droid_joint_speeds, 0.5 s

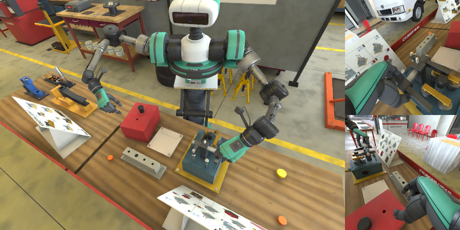R joints 47 111 -54 109 150 -54 -29, 371 -379 1040, -18 50 -85, 94 34 0, 29, tips 15 17 125, 15 77 125, 6 43 74, -10 40 66, -22 39 59. L joints 61 40 -42 81 89 -80 -15, 550 150 994, -26 -21 -94, -66 75 1, 22, tips 15 -21 124, 15 -72 125, 6 -45 63, -10 -43 56, -22 -42 51. Torso joints 276. Base. Camera 938 73 1647, -66 -19 -73, -17 98 -10

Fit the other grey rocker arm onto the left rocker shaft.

[0.00, 0.00, 0.00, 0.00, 0.00, 0.00, 0.00, 0.71, 0.000, 0.000, 0.000, 0.000, 0.000, 0.000, 0.000, 0.000, 0.000, 0.000, 0.000, 0.000, 0.000, 0.000, 0.000, 0.00, 0.00, 0.00, 0.01, 0.00, 0.00, 0.01, 0.92, 0.000, 0.000, 0.000, 0.000, 0.000, 0.000, 0.000, 0.000, 0.000, 0.000, 0.000, 0.000, 0.000, 0.000, 0.000, 0.000, 0.000, 0.000, 0.000]
